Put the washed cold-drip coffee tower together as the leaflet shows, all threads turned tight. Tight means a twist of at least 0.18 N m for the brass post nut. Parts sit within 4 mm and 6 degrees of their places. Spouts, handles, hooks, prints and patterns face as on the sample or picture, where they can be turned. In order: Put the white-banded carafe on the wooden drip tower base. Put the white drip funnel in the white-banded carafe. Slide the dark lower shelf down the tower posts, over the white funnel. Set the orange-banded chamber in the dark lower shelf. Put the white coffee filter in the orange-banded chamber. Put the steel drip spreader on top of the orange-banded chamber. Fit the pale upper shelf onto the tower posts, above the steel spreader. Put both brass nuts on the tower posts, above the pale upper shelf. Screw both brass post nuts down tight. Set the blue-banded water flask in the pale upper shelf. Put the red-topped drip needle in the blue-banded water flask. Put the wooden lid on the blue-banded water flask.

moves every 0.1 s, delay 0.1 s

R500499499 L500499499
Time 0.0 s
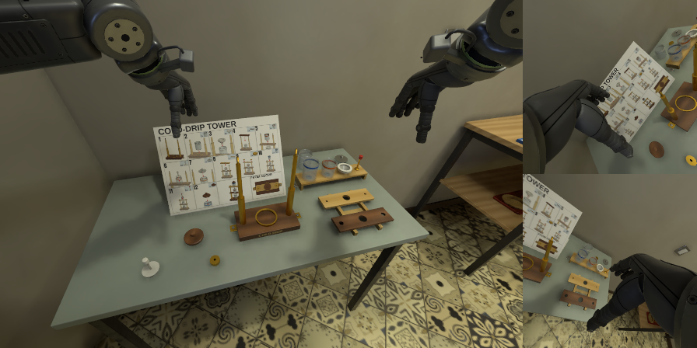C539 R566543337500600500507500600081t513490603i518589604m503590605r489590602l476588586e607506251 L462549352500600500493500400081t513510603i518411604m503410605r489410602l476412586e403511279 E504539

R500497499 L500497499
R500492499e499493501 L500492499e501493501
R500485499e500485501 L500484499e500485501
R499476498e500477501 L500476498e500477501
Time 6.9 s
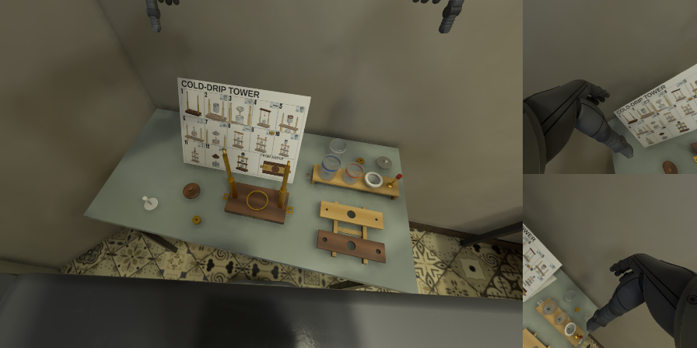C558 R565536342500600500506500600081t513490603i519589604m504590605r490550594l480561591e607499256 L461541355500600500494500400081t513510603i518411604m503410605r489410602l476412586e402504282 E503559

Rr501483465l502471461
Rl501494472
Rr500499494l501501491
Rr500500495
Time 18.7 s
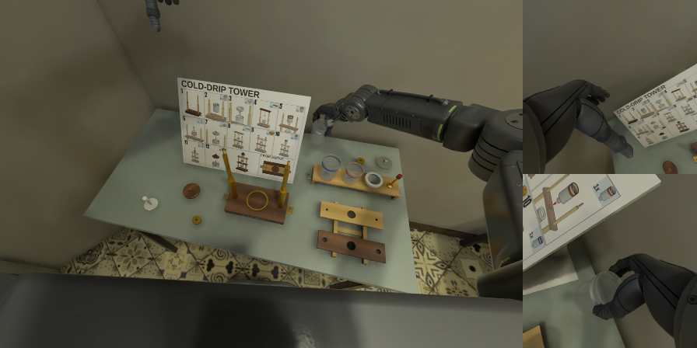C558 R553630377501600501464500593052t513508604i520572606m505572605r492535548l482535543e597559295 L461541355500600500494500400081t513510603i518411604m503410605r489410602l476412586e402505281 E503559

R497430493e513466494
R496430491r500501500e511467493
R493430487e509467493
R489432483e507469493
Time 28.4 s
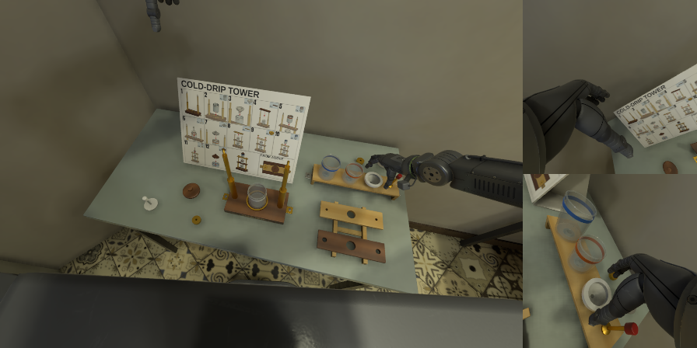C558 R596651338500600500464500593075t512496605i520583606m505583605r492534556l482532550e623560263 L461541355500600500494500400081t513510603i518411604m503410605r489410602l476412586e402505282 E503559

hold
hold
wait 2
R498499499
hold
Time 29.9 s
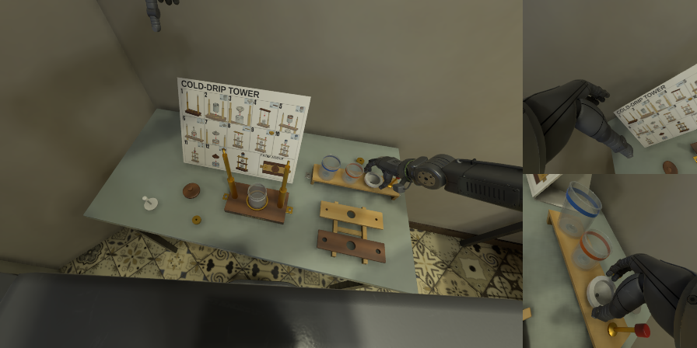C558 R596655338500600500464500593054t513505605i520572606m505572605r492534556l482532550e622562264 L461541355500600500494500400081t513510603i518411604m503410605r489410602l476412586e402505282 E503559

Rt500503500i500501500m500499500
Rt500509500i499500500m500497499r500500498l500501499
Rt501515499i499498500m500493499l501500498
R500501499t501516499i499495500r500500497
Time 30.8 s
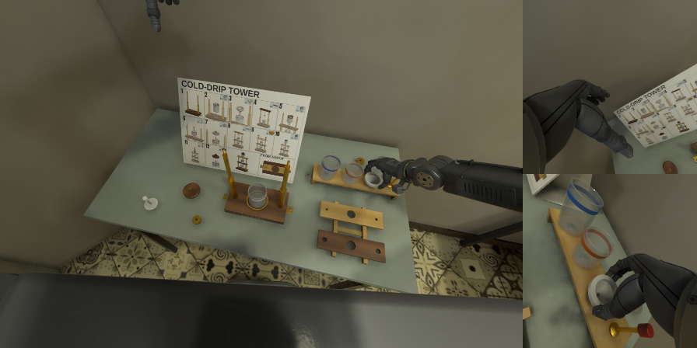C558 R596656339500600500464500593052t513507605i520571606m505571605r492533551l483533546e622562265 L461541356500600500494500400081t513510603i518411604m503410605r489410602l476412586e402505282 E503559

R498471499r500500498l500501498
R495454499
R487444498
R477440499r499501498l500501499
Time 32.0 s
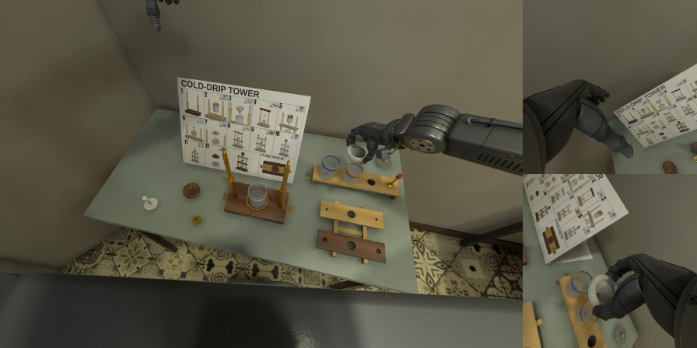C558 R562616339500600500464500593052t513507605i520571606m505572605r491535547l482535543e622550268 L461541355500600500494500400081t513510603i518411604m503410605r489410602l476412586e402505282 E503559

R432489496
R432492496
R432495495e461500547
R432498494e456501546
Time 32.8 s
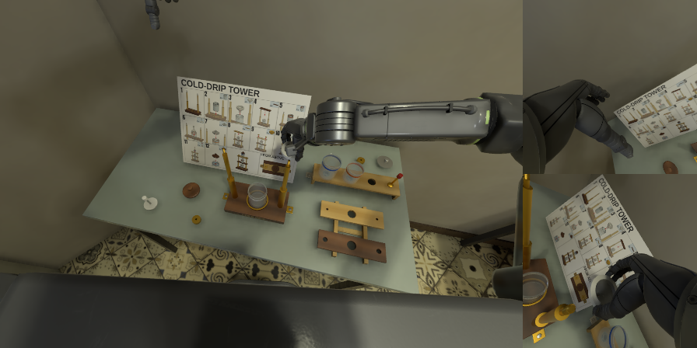C558 R516613336500600500464500593052t513507605i520571606m505572605r491535547l482535543e594553298 L461540355500600500494500400081t513510603i518411604m503410605r489410602l476412586e402504281 E503559

R447522477e452520522
R461532471e462526513
R478542471e475529505
R493551475
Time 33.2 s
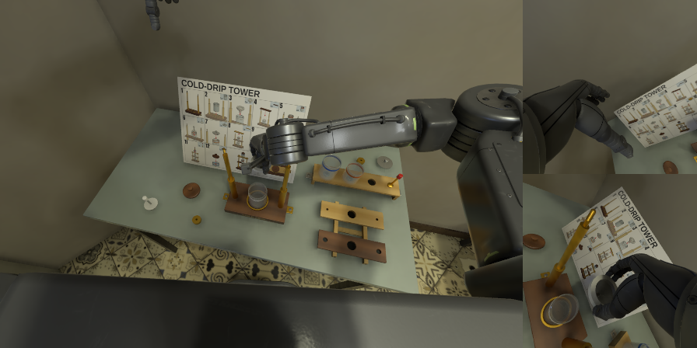C558 R498622328500600500464500593052t513507605i520571606m505572605r491535547l482535543e580562304 L461541355500600500494500400081t513510603i518411604m503410605r489410602l476412586e402505281 E503558

R502549483
R504540490
R503527496
hold
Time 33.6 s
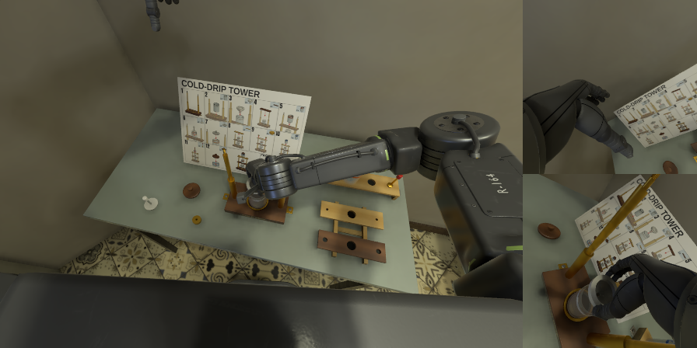C558 R498639323500600500464500593052t513507605i520571606m505572605r491535547l482535543e579572302 L461541355500600500494500400081t513510603i518411604m503410605r489410602l476412586e402505281 E503559

R500505499
hold
hold
hold
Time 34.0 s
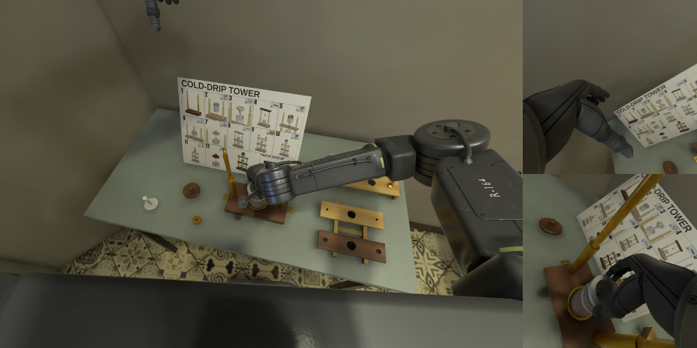C558 R498640323500600500464500593052t513507605i520571606m505572605r491535547l482535543e579573301 L461541355500600500494500400081t513510603i518411604m503410605r489410602l476412586e402505281 E503559

hold
hold
R502499499
hold
R502499499
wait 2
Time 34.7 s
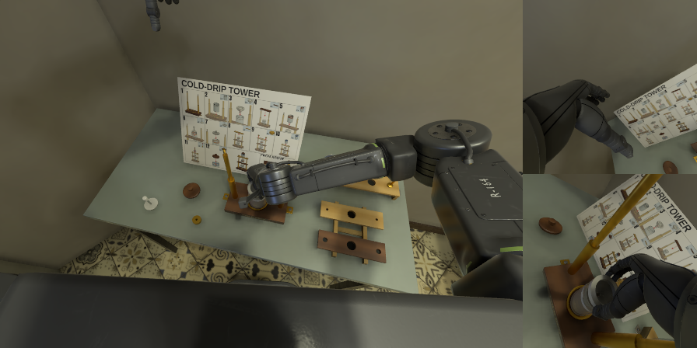C558 R498640323500600500464500593052t513507605i520571606m505572605r491535547l482535543e579573301 L461541355500600500494500400081t513510603i518411604m503410605r489410602l476412586e402505282 E503559

hold
R500503499501500499500
R500506499502500498500
R500508498502500498500
R501507499e496503500
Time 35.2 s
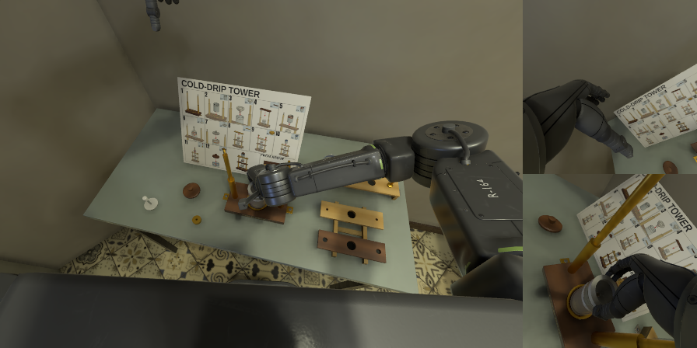C558 R498642323502600502464499593052t513507605i520571606m505572605r491535547l482535543e578574301 L461541355500600500494500400081t513510603i518411604m503410605r489410602l476412586e402505282 E503559

R501505499e497500501
hold
hold
hold
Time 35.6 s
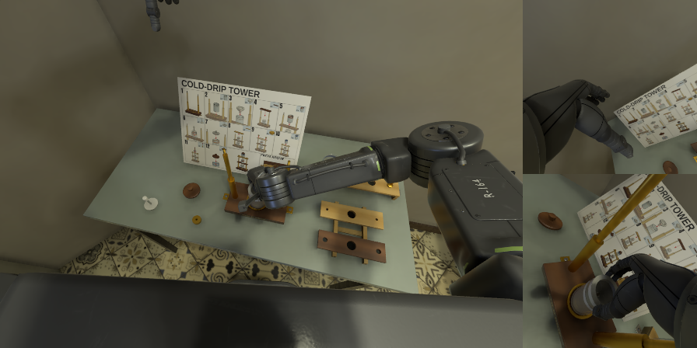C558 R498643323502600502464499593052t513507605i520571606m505572605r491535547l482535543e578574302 L461541355500600500494500400081t513510603i518411604m503410605r489410602l476412586e402505282 E503559

Rt501515499r500501500
Rt500507500i500497500m500496500
Rt500499500i500501500m500500501r500499500
Rm500501500r500499500
Rt500498500i500502500m500502500
Rt500498500i500502500m500502499
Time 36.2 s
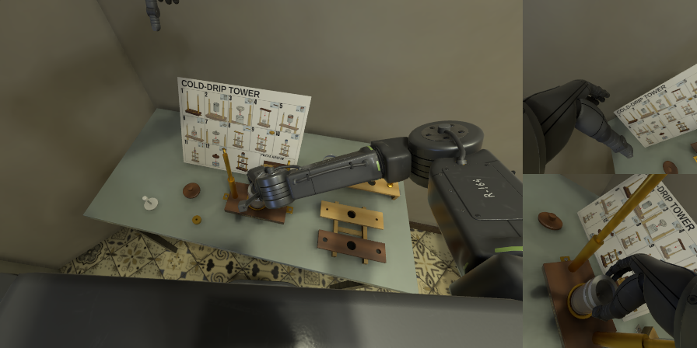C558 R498643323502600502464499593057t513504605i520573606m505574605r492535547l482535542e578574302 L461541355500600500494500400081t513510603i518411604m503410605r489410602l476412586e402505282 E503559

R500499499t500497500i500504500m500503500
R500493499t500493500i500508500m500508500r500500503l500499501
R501486499m500507500r500499503l500498505
R501473499500501500500r500499506l500499503
R502461500500502500500l501499505
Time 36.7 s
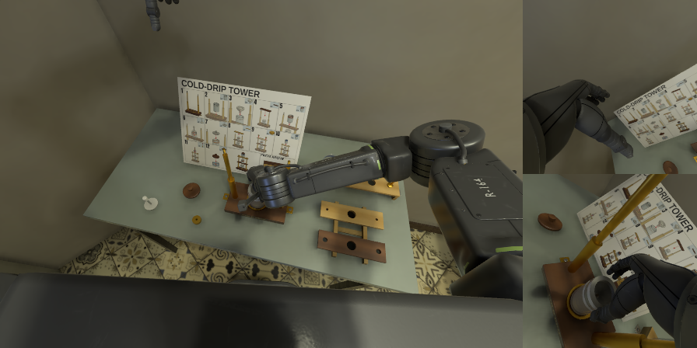C558 R498639323502600502464499593071t512498605i521581606m505581605r492534550l482534546e578572302 L461541355500600500494500400081t513510603i518411604m503410605r489410602l476412586e402505281 E503559

R503448503500503500500e504462508
R506440507500504500500r500500502l501499503e502442510
R510437511500505500500r500500502e501425508 Le501500502
R515438516500507500500i499500499l500500501e506426501
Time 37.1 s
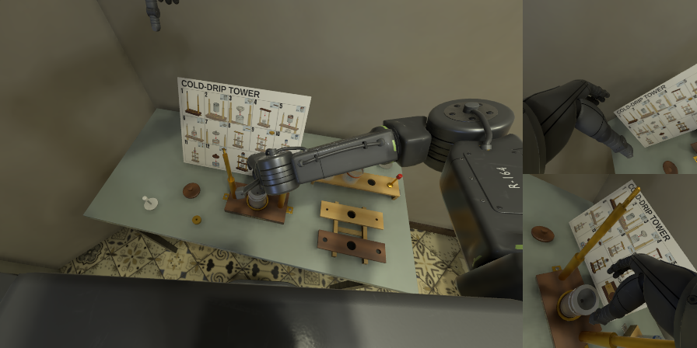C558 R499623325502600502468498595072t512497605i521581606m505581605r492533554l482533549e580555305 L461541355500600500494500400081t513510603i518411604m503410605r489410602l476412586e402505282 E503559

R522443523499507500500l500500501e514442493
R530451529499508500500e523459487
R540465534499508500500i500501500e531476483
R548479535500508500500e534488481
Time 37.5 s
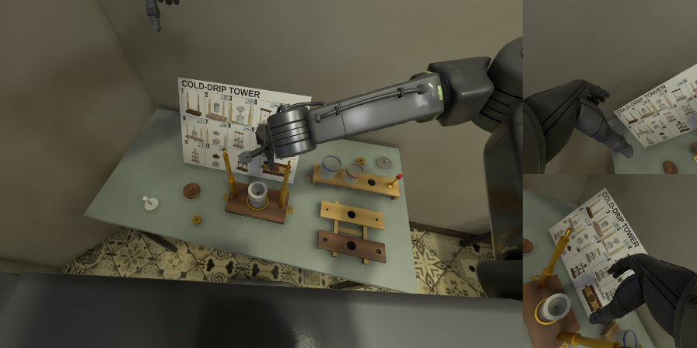C558 R507605333502600501476499597071t512497605i520581605m505581605r492533555l482533550e587538301 L461541355500600500494500400081t513510603i518411604m503410605r489410602l476412586e402505282 E503558

R554497530500508500500e536501480
R557513522500509500500
R556527509500509500500
R553535496500509500500
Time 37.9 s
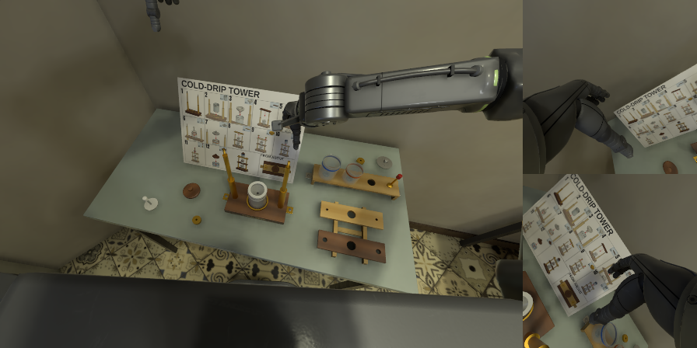C558 R528606343501600500487500599072t512497605i520582605m505581605r492533555l482533550e599540294 L461541355500600500494500400081t513510603i518411604m503410605r489410602l476412586e402505282 E503559

R548539483501509500500
R544541472500509500500
R539541464500509500500
R535540459500510500500
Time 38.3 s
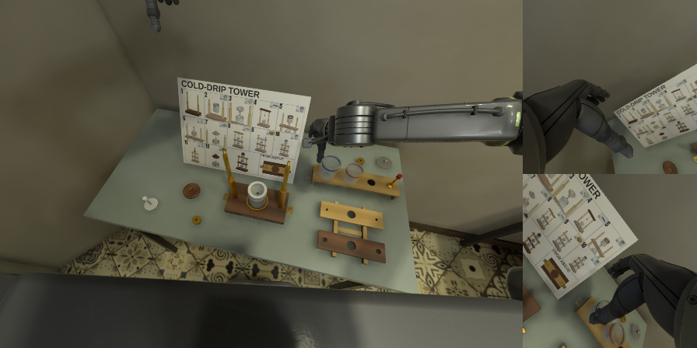C558 R542618337501600501497499600072t512497605i520582605m505581605r492533555l482533550e610549284 L461541355500600500494500400081t513510603i518411604m503410605r489410602l476412586e402505282 E503559

R531539455500509500500
R528538453500509500500
R527538451499508500500e516520473
R525537449499508500500
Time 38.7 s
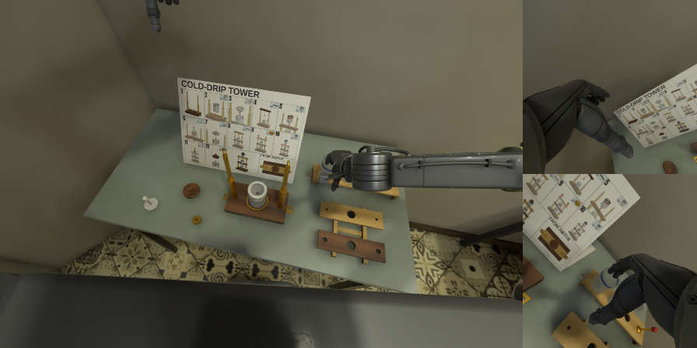C558 R553632322501600501508499600072t512497605i520582605m505581605r492533555l482533550e617558274 L461541355500600500494500400081t513510603i518411604m503410605r489410602l476412586e402505282 E503559

R524536448499508500500
R522536448500507501500
R521536447500506500500e512523465
R520535447500506500500e511523462
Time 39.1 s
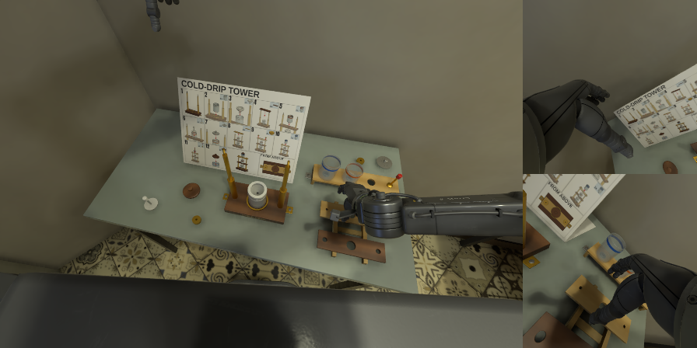C558 R561644304500600500517500599072t512497605i520582605m505582605r492533555l482533550e622565263 L461541355500600500494500400081t513510603i518411604m503410605r489410602l476412586e402505282 E503559

R517532451499505500500e508520466
R515528458499504500500e505515473
R510523471e502511483
R505517483500501500500e500509490
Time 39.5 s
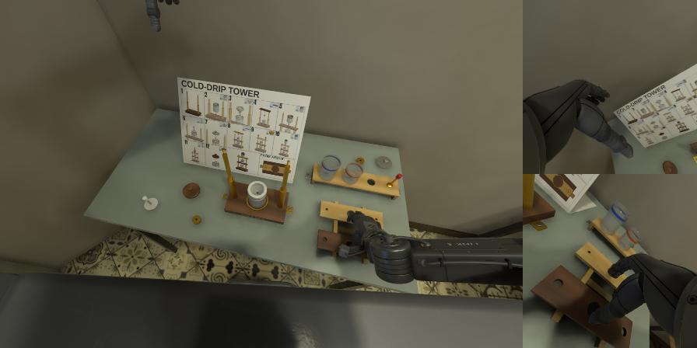C558 R567655289500600500522500597072t512497605i520582605m505582605r492533555l482533550e624571253 L461541356500600500494500400081t513510603i518411604m503410605r489410602l476412586e402505282 E503559

R502510492
hold
hold
hold
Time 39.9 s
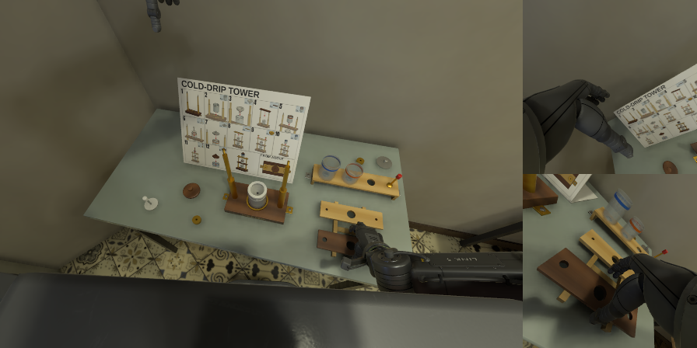C558 R568659286500600500523500597072t512497605i520582605m505582605r492533555l482533550e624573252 L461541356500600500494500400081t513510603i518411604m503410605r489410602l476412586e402505282 E503559

hold
hold
R499500499
R498500499
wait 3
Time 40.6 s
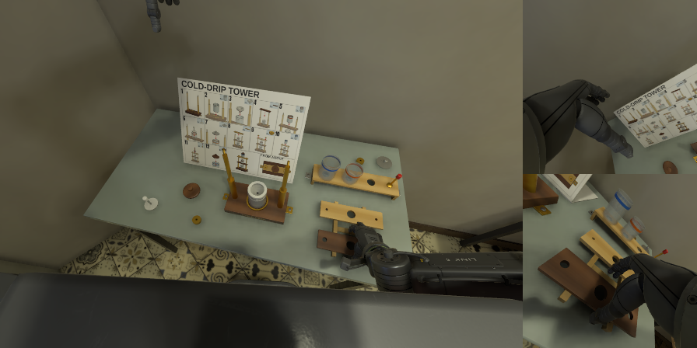C558 R567659286500600500523500597072t512497605i520582605m505582605r492533555l482533550e624573252 L461541356500600500494500400081t513510603i518411604m503410605r489410602l476412586e402505282 E503559

R500506500t500502500i500497500m500497500
R501512501500501500500t500508500i500491500m500492500
R501514501t500511500i500488500m500488500
R500511500t500511500i500488500m500488500
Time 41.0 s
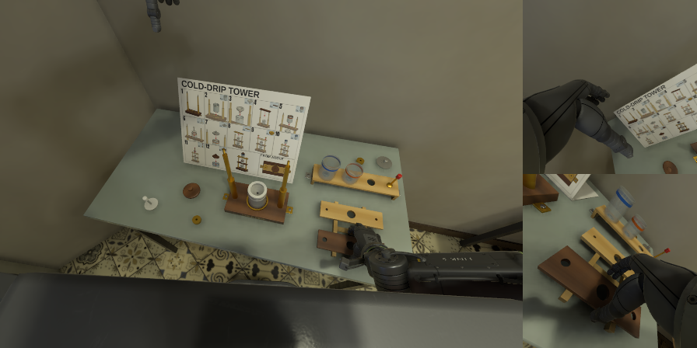C558 R568662286500600500523500597058t513504605i520574605m505575605r492533555l482533550e623575253 L461541356500600500494500400081t513510603i518411604m503410605r489410602l476412586e402505282 E503559

Rt500510500i500493500m500489500
Rt500503500i500499500m500499500
Rt501511500i500496500m500496499r500501499l500500499
Rt501520498i499491499m500492498r500500497l500500498
Rt502522497i499489499m499490498l501500498
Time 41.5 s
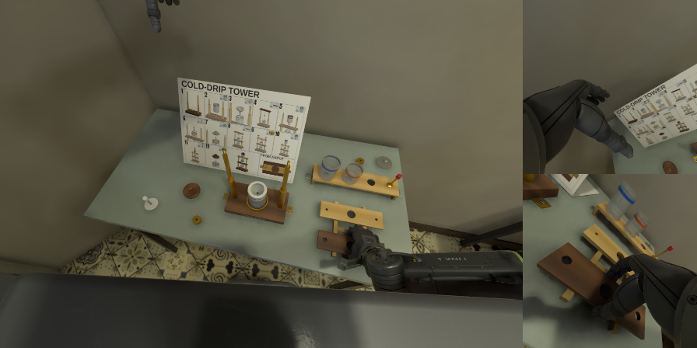C558 R568664286500600500524500597051t512507605i520571605m506571605r492534554l482533549e623575254 L461541356500600500494500400081t513510603i518411604m503410605r489410602l476412586e402505282 E503559

Rt502522497i499488499m499489498r500500498l501500498
Rr500500498l501500498
Rr500500498l500500498
R500495500r500500498l500500498
R500486500
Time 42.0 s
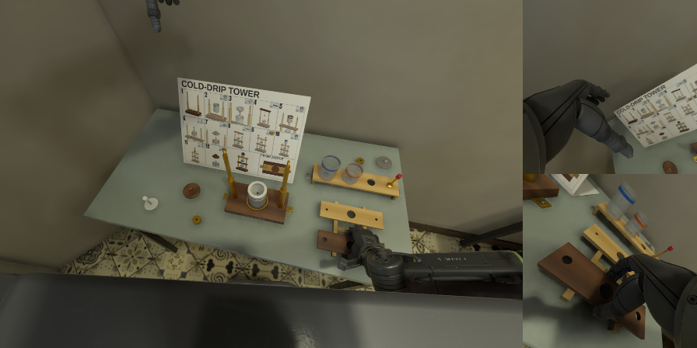C558 R568664286500600500524500597051t513507605i520571605m505571605r492534551l483533546e623575253 L461541356500600500494500400081t513510603i518411604m503410605r489410602l476412586e402505282 E503559

R503474508t501522497m500489498r500500498l500500498
R507464521
R510458534
R511457544r500501498l500501499
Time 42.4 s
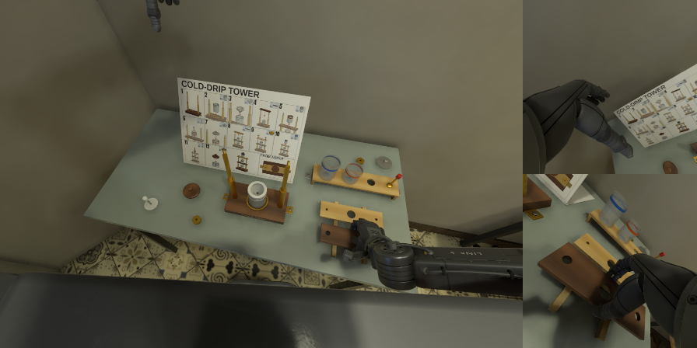C558 R570651294500600500524500597051t513507605i520570605m505571605r492533549l482533544e625569251 L461541356500600500494500400081t513510603i518411604m503410605r489410602l476412586e402505282 E503559

R509457549
R505456551e501480511
R499454550
R492453548
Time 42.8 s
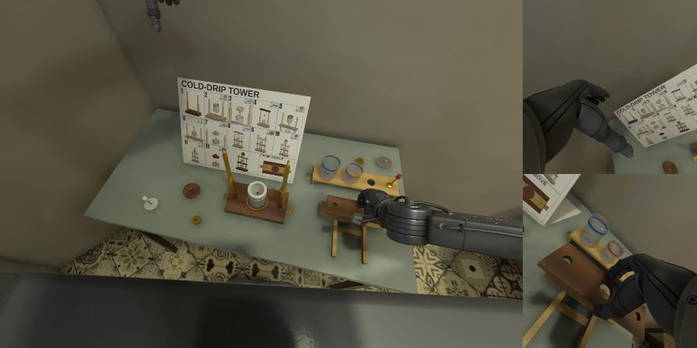C558 R572638310500600499524501597051t513507605i520570605m505571605r492534548l482534544e626561253 L461541356500600500494500400081t513510603i518411604m503410605r489410602l476412586e402505282 E503559

R483452544r499501499l500501499
R475451538
R467450531
R459451523e481483544
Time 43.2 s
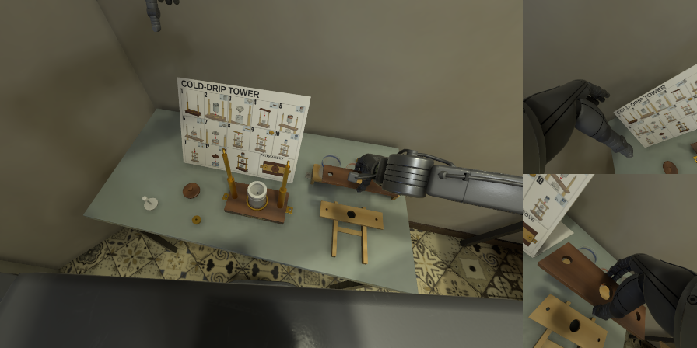C558 R565621324500600499524501597051t513507605i520570605m505571605r491535547l482535543e623558264 L461541355500600500494500400081t513510603i518411604m503410605r489410602l476412586e402505282 E503559

R453453516e475470550
R449455510e468460551 Le500501501
R447457505e460449550
R445459501e455442545
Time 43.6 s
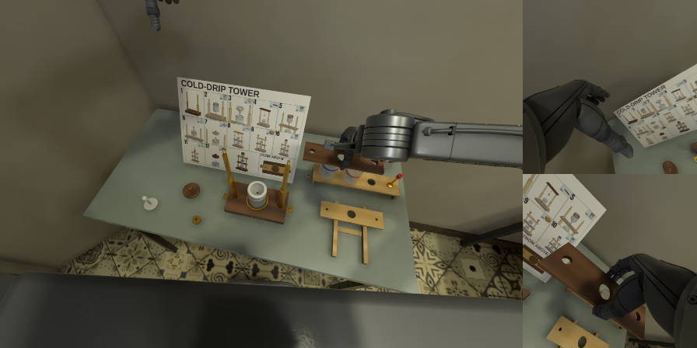C558 R548606329500600500524500597051t513507605i520570605m505571605r491535547l482535543e613545281 L461541355500600500494500400081t513510603i518411604m503410605r489410602l476412586e402505282 E503559

R444461498e448440539
R443463495e443441532
R441467493e438440524
R439470492e431441516
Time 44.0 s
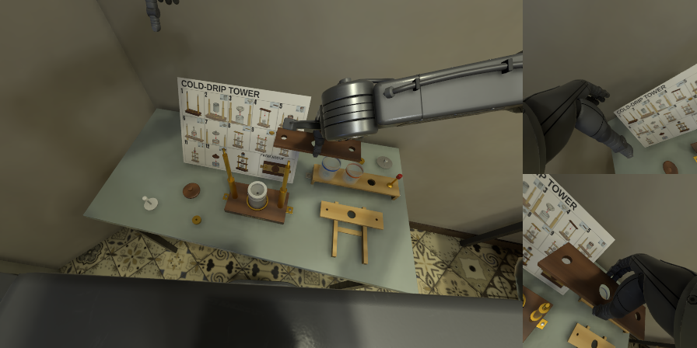C558 R528593328500600500524500597051t513507605i520570605m505571605r491535547l482535543e594525293 L461541355500600500494500400081t513510603i518411604m503410605r489410602l476412586e402505282 E503558

R438476490e426443508
R436483488e422450502
R441496488e426466501
R451512489e439489505
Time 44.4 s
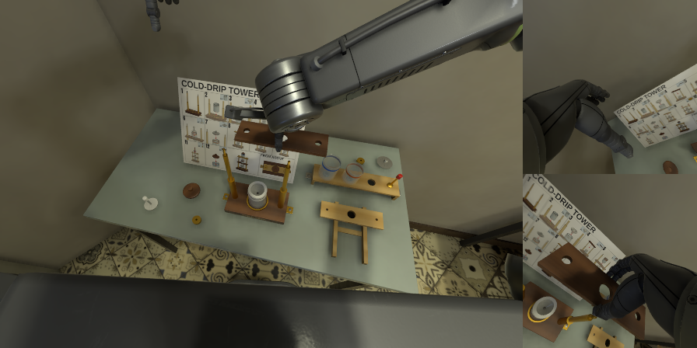C558 R507587325501600500524500597051t513507605i520570605m505571605r491535547l482535543e568507296 L461541355500600500494500400081t513510603i518411604m503410605r489410602l476412586e402505282 E503559

R467522492t500522497r500501500e457506509
R483526495
R494521497
R499512498
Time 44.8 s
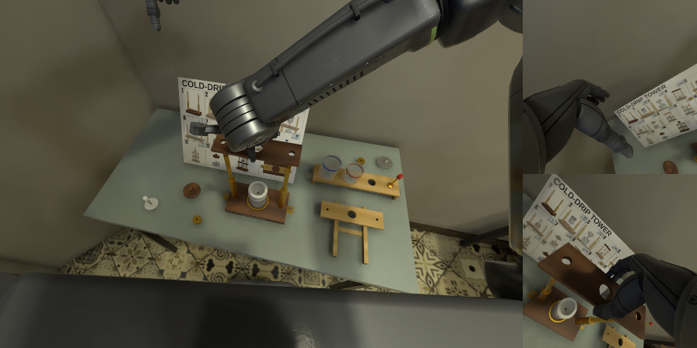C558 R498595323501600500524500597051t512507605i520570605m505571605r491536547l482535543e556509298 L461541355500600500494500400081t513510603i518411604m503410605r489410602l476412586e403505282 E503559

hold
hold
hold
hold
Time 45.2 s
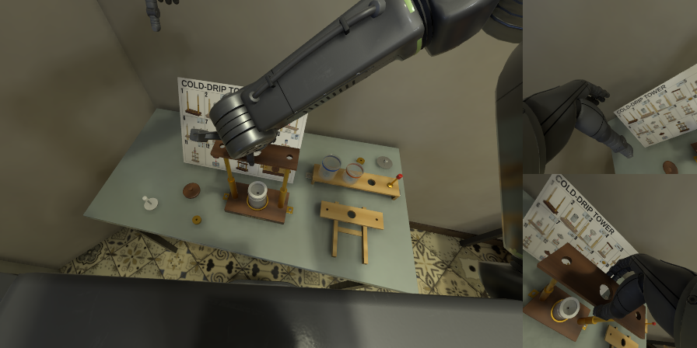C558 R498596323500600500524500597051t512507605i520570605m505571605r491536547l482535543e555510299 L461541355500600500494500400081t513510603i518411604m503410605r489410602l476412586e402505282 E503559

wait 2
R502500498
hold
R502499498
R502499499
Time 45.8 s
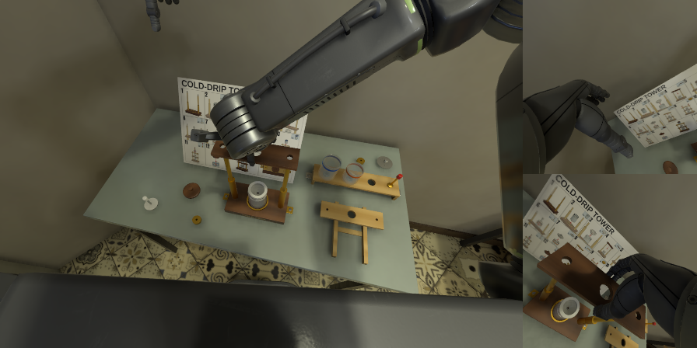C558 R498596323500600500524500597051t512507605i520570605m505571605r491536547l482535543e556510299 L461541355500600500494500400081t513510603i518411604m503410605r489410602l476412586e402505282 E503559

hold
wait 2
R501500499501500501500
R501501499502500501500
R501503499
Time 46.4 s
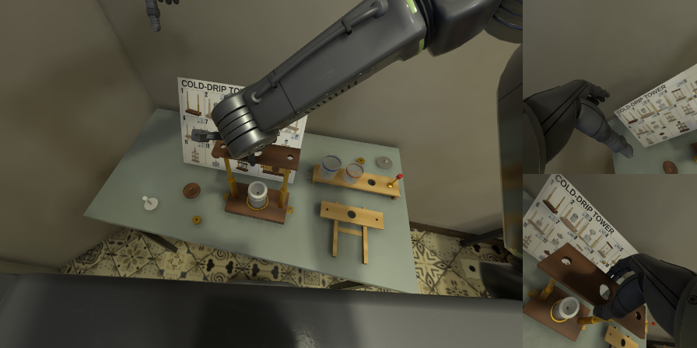C558 R498596323500600500523500597051t512507605i520570605m505571605r491536547l482535543e556510299 L461541355500600500494500400081t513510603i518411604m503410605r489410602l476412586e402505282 E503559

R501505498
R501506498
R501506499
R501506499t502522497
